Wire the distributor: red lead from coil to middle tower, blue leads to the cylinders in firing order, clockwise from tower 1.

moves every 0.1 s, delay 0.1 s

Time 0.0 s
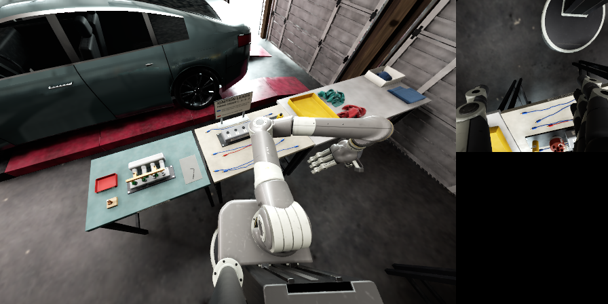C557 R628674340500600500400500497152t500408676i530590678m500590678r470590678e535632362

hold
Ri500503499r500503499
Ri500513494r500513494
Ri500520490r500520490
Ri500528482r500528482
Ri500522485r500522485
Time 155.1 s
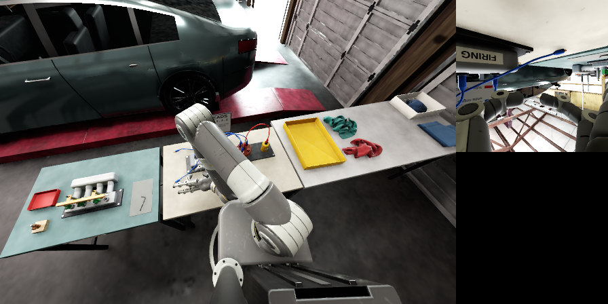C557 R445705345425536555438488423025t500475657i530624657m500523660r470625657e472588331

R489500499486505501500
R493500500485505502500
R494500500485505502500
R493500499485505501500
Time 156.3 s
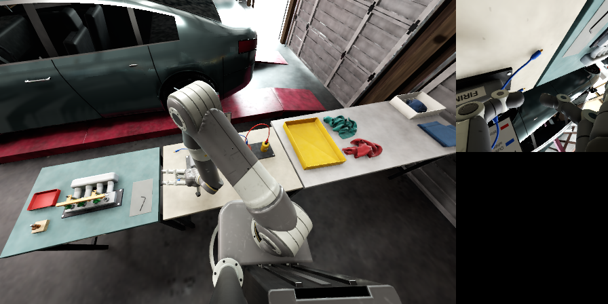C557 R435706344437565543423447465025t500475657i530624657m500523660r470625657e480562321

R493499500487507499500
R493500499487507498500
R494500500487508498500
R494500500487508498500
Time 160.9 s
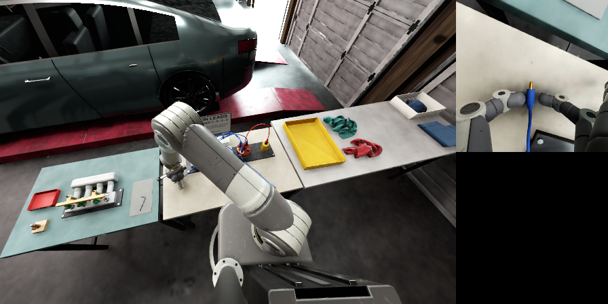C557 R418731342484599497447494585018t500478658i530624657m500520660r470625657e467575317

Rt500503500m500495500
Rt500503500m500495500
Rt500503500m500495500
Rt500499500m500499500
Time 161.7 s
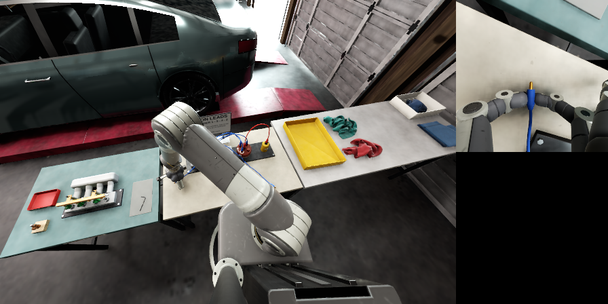C557 R418731342484599497447494585007t500482657i530619662m500512659r470620661e467576317

Rt500514493i500492506m500478487r500492506
Ri500492506r500492506
Ri500492505r500492505
Ri500492505r500492505
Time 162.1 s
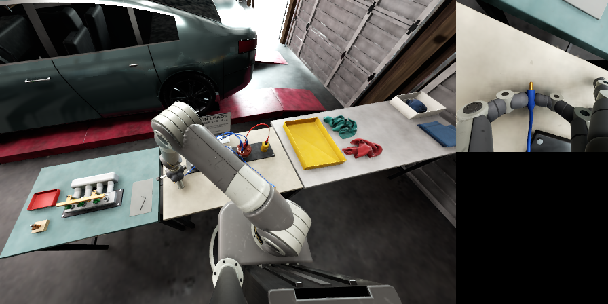C557 R418731343484599498447494585007t500482657i530610668m500512659r470613666e467575317

Ri500492505m500478486r500493505
Ri500513490r500510492
Ri500514491r500513490
Ri500513490r500513489
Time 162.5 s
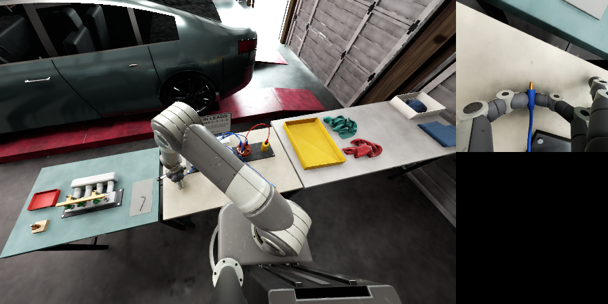C557 R418731342484599498447493585007t500482657i530615665m500512659r470619662e467575317

Ri500511491r500509492
Ri500508493r500504497
hold
Rr500499501
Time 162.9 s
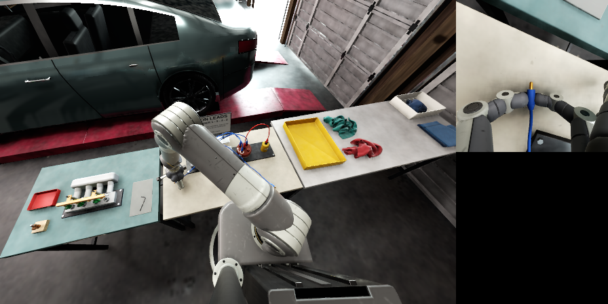C557 R418731342484599497447494585007t500482657i530625656m500512659r470626656e467575317

hold
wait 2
R500495500
R501489500
R504484500501498501500
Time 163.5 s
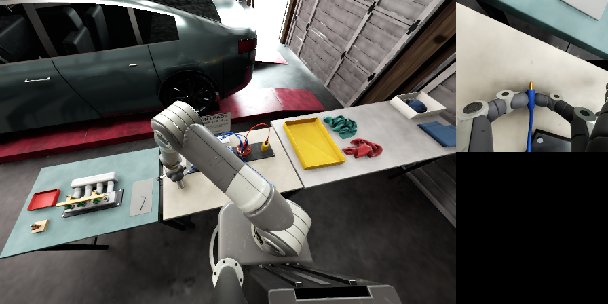C557 R418729342484599497447494585007t500482657i530626656m500512659r470626656e468574317

R509482499502495502500
R517482499505491503500
R524484500507487504500
R527486499508485505500
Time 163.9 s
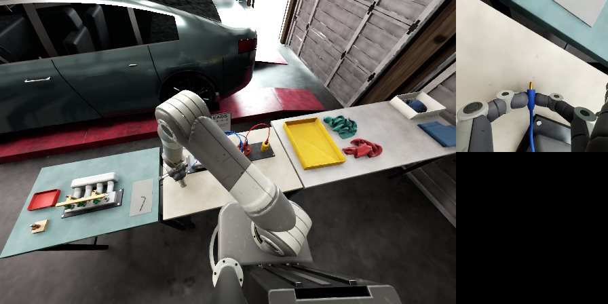C557 R425721342480598502437485576007t500482657i530626656m500512659r470626656e476565318

R528488500509485505500
R528490499509486505500
R527490499509486505500
R527490500510486504500
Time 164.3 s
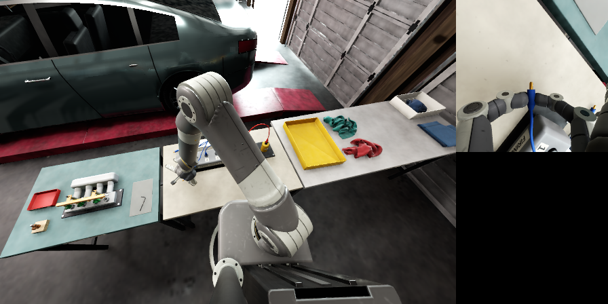C557 R437716342470595510424470557007t500482657i530626656m500512659r470626656e489558324

R527490499511487504500
R526490499511487504500
R526491499510487504500
R524492501509488504500
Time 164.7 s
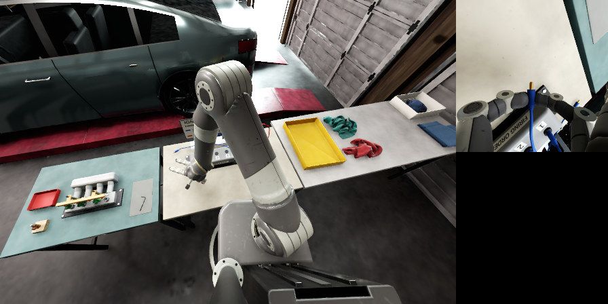C557 R448712342462590519416457534007t500482657i530626656m500512659r470626656e499553326

R522493503508489505500
R519493504507488506500
R518494505506488506500
R519494509507488507500
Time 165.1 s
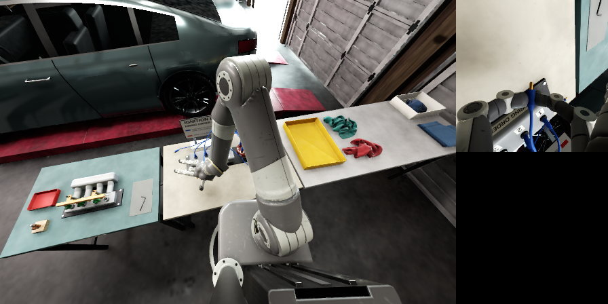C557 R456708344451584521416447513007t500482657i530626656m500512659r470626656e510553332

R521493514510487507500
R523492518514486506500
R524492521517486505500
R524492523519487504500
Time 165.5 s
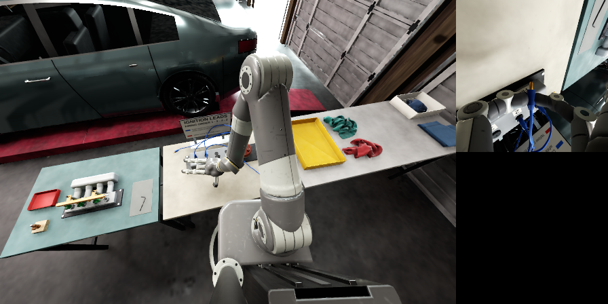C557 R466705351438575525421440484007t500482657i530626656m500512659r470626656e523555338

R525492525521488503500
R523492526522490502500
R521492527523491500500
R516493528524492498500
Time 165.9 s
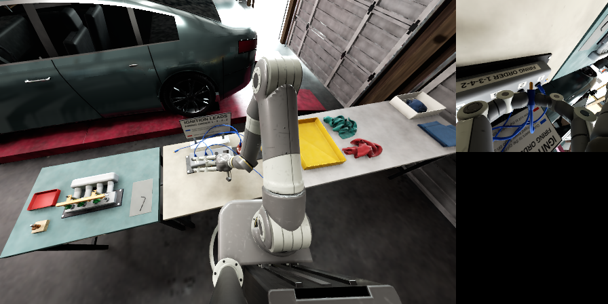C557 R476701363431563537428449453007t500482657i530626656m500512659r470626656e529559342

R510494528524494497500
R505495527524496496500
R501496525523497495500
R499496526522495495500
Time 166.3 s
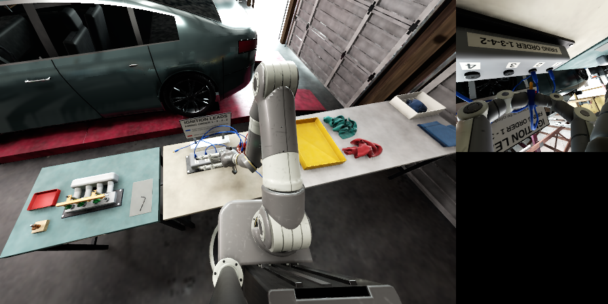C557 R479698375431551552431475433007t500482657i530626656m500512659r470626656e529564345

R499496525521493496500
R500496522518494497500
R500497516513496497500
R499498508507498499500
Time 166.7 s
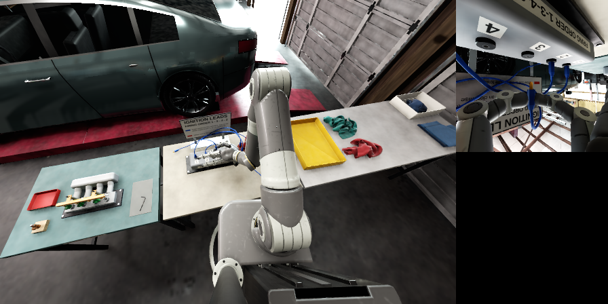C557 R478697384429541557437498423007t500482657i530626656m500512659r470626656e528570349

R499499503
hold
hold
R500507499
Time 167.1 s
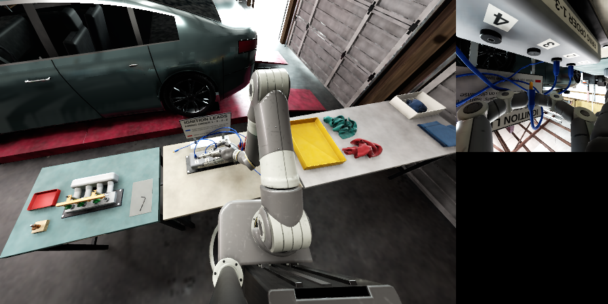C557 R478696385428539558437500422007t500482657i530626656m500512659r470626656e528570349

R500514500499501501500
R500520500498501501500
R499522500498501501500
R499519499
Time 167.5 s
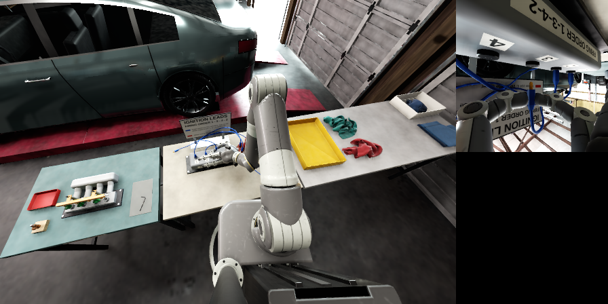C557 R478704385429540558436497423007t500482657i530626656m500512659r470626656e528578353

R500514500499501500500
R501509500
R500506500
R500504500
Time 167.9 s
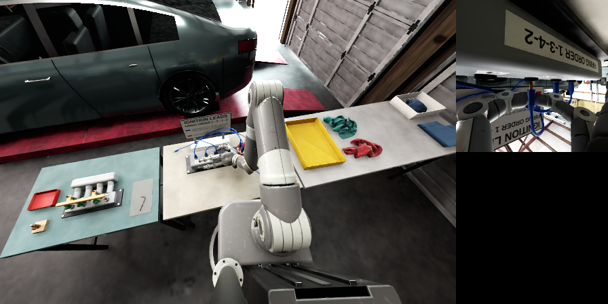C557 R478709385429540558435497424007t500482657i530626656m500512659r470626656e529583355

R500503500
hold
R500502500
hold
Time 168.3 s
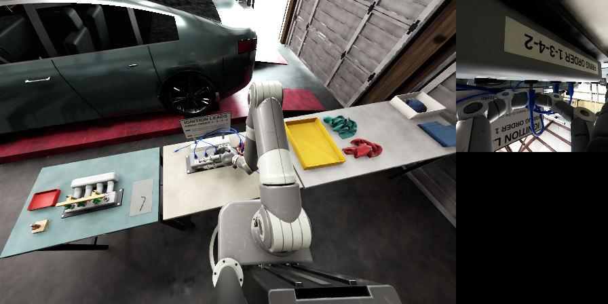C557 R478709385429540558435497424007t500483656i530626656m500512659r470626656e529583356

hold
R499504500
R499507501
R499508501
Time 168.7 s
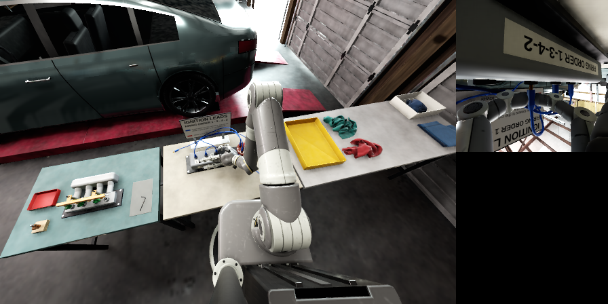C557 R478710385429540558435497424007t500483656i530626656m500512659r470626656e528584356

R499508501
R499510501
R499512501
R500513500
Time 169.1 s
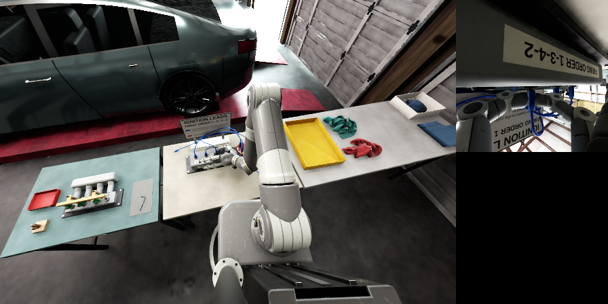C557 R477712386429540558436497424006t500483656i530626656m500513659r470626656e528586357

R500510500
R501509499
R502509498
hold
hold
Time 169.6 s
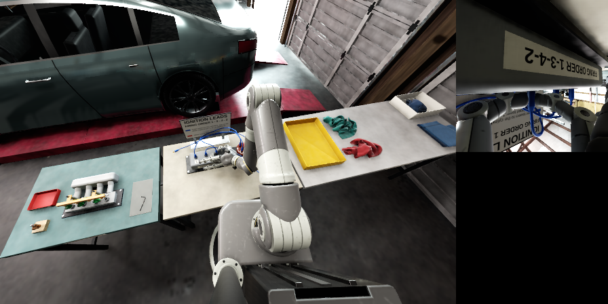C557 R477712386429540558436497423006t500483656i530626656m500512659r470626656e528587357

R501509499
R500509500
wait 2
R500506500
R500502500
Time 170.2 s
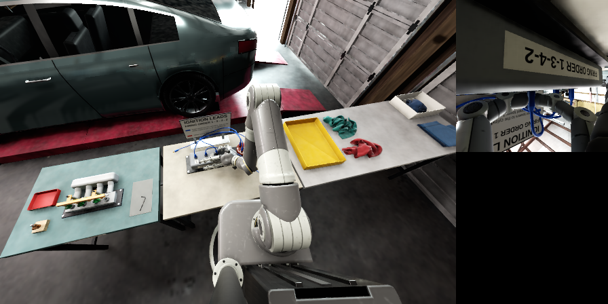C557 R477712386429540558436497423006t500483656i530626656m500512659r470626656e528586357

R500501500
R500499500
hold
hold
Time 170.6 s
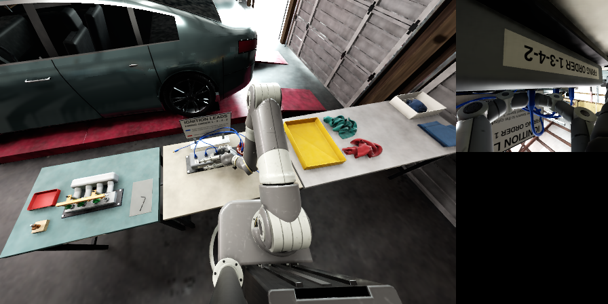C557 R478712385429541558435497424007t500483656i530626656m500513659r470626656e528585356

R500500500t500496502i500499501m500499498r500499501
R500501500t500490502m500513501
Rt500489502m500515500
Rt500490502m500515501
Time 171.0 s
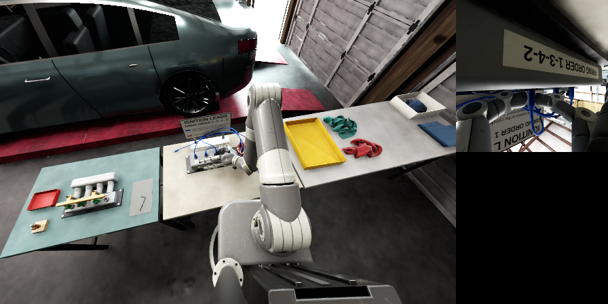C557 R478712385429540558435497424016t500478657i530625657m500518659r470625657e529586357

R500501500t500492501m500504500
Rm500498500
Rm500496500
Rt500498501
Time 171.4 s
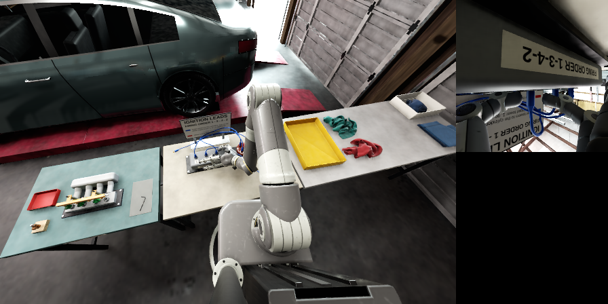C557 R477712385429540558435497424031t500471658i530625657m500525660r470625657e528586357

Rt500499501
R501500500t500501501
R505496497t500501501
R510490493t500502501
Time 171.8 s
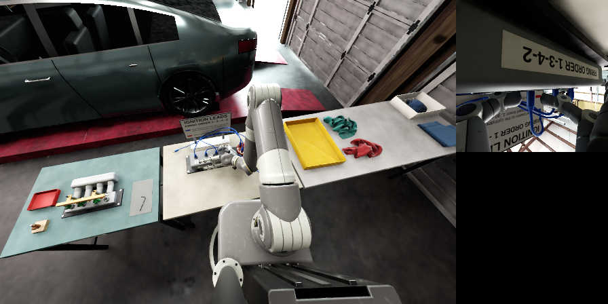C557 R478712385429540558435497424029t500471658i530625657m500524660r470625657e529585356

R519486486
R525485481t500501500
R526485478499496502500t500501500
R524487476497493504500
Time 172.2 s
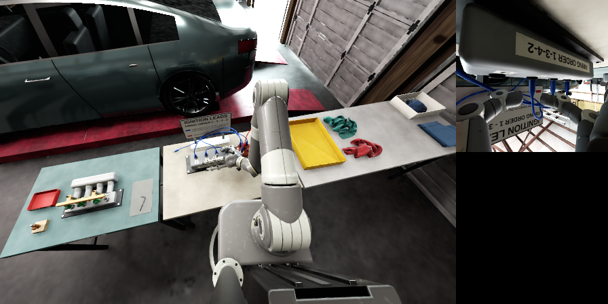C557 R486706378429540558436496423027t500473659i530625657m500524660r470625657e536580354

R516489475493492505500t500501499
R505489474489491505500
R493490475485492504500
R486493475482494503500
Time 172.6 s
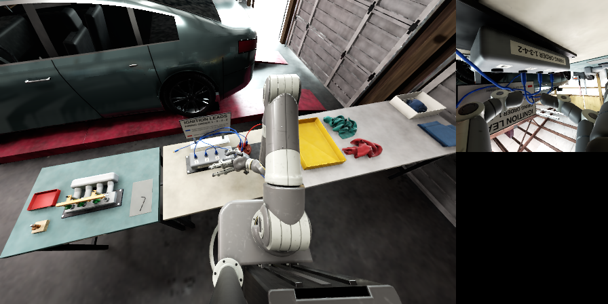C557 R492701367420542544446482418026t500474658i530625657m500524660r470625657e538573351

R480494476480495502500
R477494478479497501500
R474493478479500499500e475476483
R473494478480502497500
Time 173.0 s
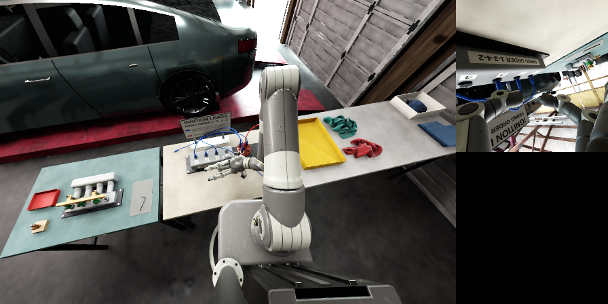C557 R483698356417550526450456425026t500474658i530625657m500524660r470625657e530564345

R473495480481503495500
R474496484481504495500
R475496487482505495500
R475498490484506494500
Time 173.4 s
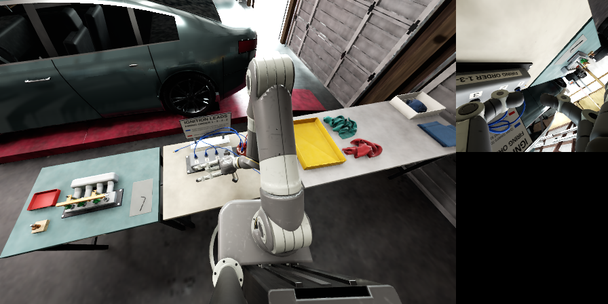C557 R471696348422561514443440443026t500474658i530625657m500524660r470625657e521554336

R474499494486507494500
R473500498487508494500
R474501500487508494500
R474501502488509494500
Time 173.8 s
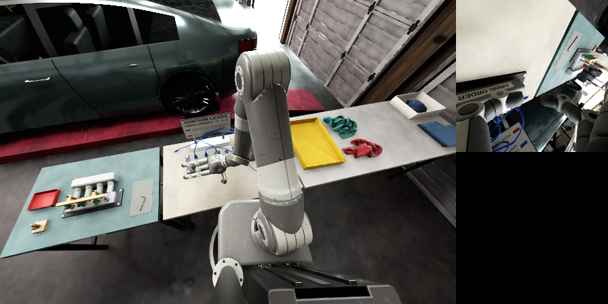C557 R460696346429570508432436464026t500474658i530625657m500524660r470625657e515549330

R473501503490510493500
R473502503492512492500e481494485
R473502503493513492500e480495484
R473502503494513492500e481497486
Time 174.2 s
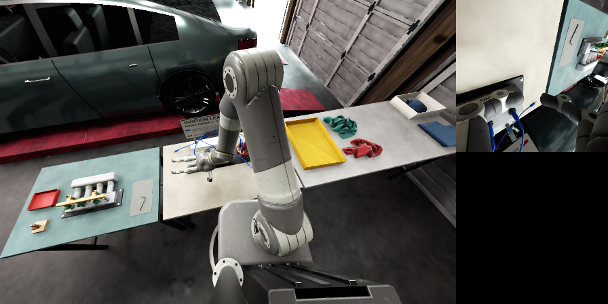C557 R448697347439579508421440487026t500474658i530625657m500524660r470625657e507547324

R472502504495515492500e480498487
R470501504495516492500e477500486
R468502503495517493500
R465502504495518494500
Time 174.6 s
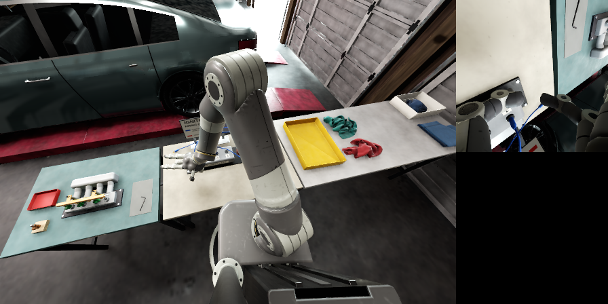C557 R436699349451586514414450511026t500474658i530625657m500524660r470625657e498547318

R462503505494519495500
R459503507493521496500
R459504510491522498500
R461504515489523500500
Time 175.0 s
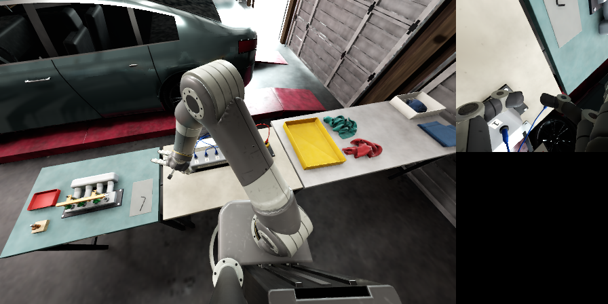C557 R419700351462591517419459542026t500474658i530625657m500524660r470625657e488553317

R471505527489523502500
R482505538490523502500
R491506546490523502500
R497507550490524503500
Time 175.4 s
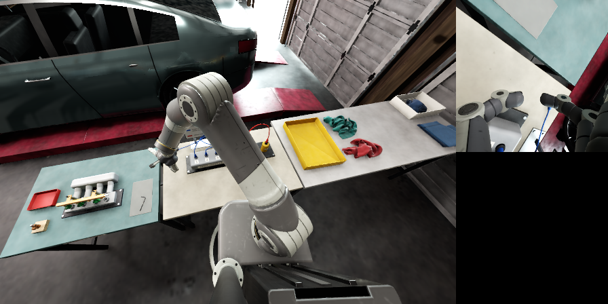C557 R407703364467593514441468574026t500474658i530625657m500524660r470625657e486563327

R499507552490524503500
R499506551491523503500
R498507549492523503500
R498510544493521502500
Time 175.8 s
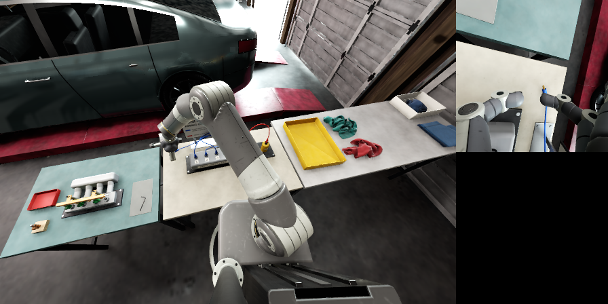C557 R406706386469594511473480594026t500474658i530625657m500524660r470625657e488576337

R499516535495516501500
R500521524497511501500
R500522512499506501500
R500519504
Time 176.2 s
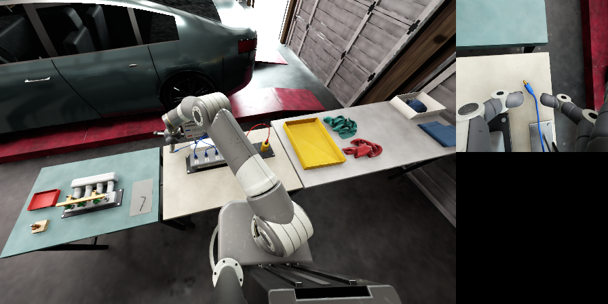C557 R406713400470595510495488599026t500474658i530625657m500524660r470625657e485588342

R500511500
hold
hold
R500509500
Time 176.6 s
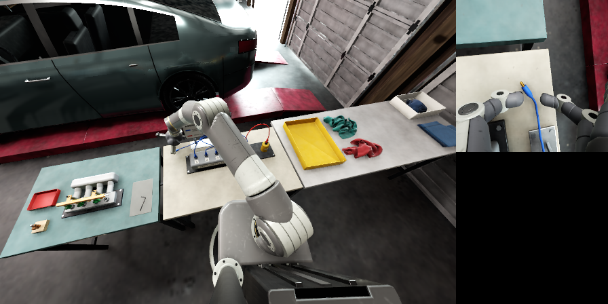C557 R406718400469595511495487599026t500474658i530625657m500524660r470625657e485590342

R500518500500499499500
R501523500500498499500
R500521500
R501517499500499500500
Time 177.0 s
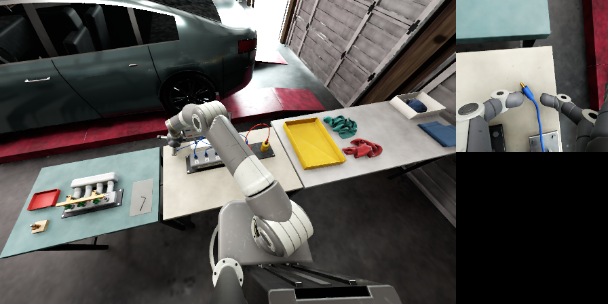C557 R406725400470595510494487599026t500474658i530625657m500524660r470625657e483597343

R501513498
R501508496
R502504492500499500500
R503501489499496501500
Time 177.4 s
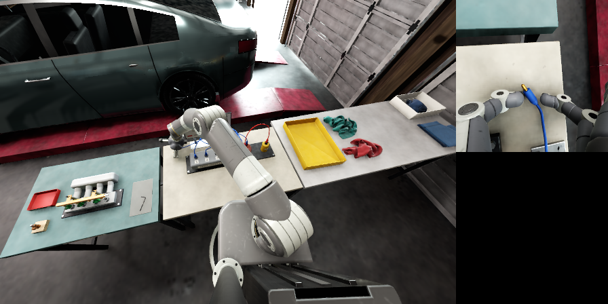C557 R406730399470595510493487599026t500474658i530625657m500524660r470625657e483599344

R504500487498493502500
R504500487498490502500
R503500487497489503500
R503500488496489503500
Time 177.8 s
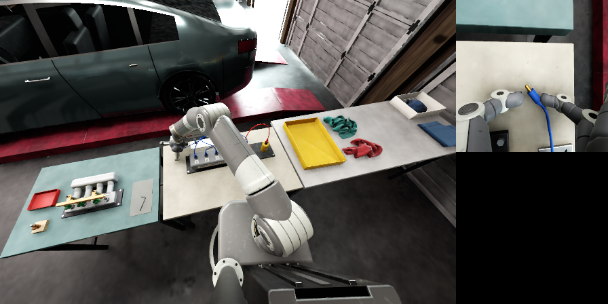C557 R407730393467594504481489598026t500474658i530625657m500524660r470625657e489598347

R504500490496490503500
R502500495497493502500
R500501499498496501500
hold
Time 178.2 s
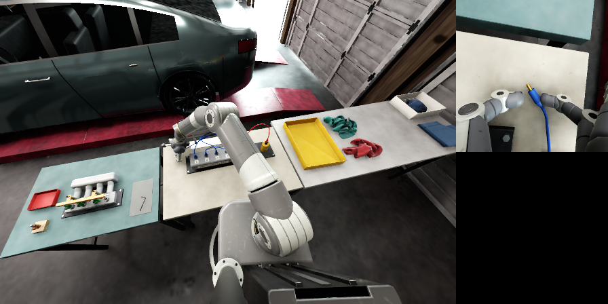C557 R408730390464593496469492595026t500474658i530625657m500524660r470625657e494600351

hold
hold
hold
hold
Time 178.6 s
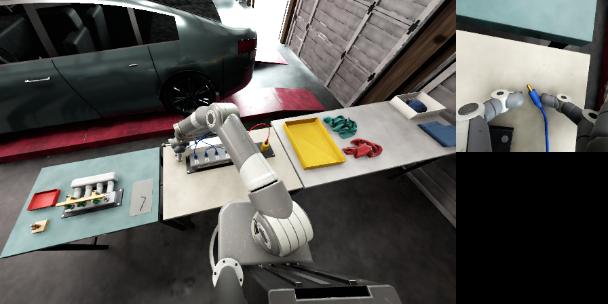C557 R408730390464593495468493595026t500474658i530625657m500524660r470625657e494601351

hold
hold
hold
R500500503501498503500
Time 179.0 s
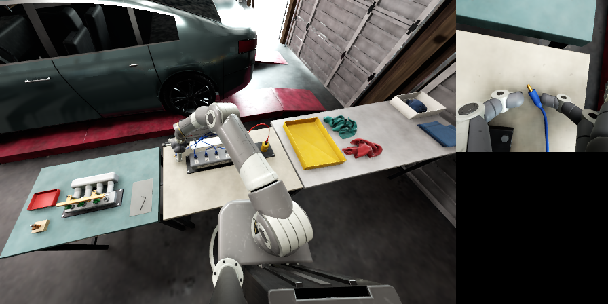C557 R408730390464593495468493595026t500474658i530625657m500524660r470625657e494601351

R500501505501496507500
R501503504500496506500
R501505502500498503500
hold
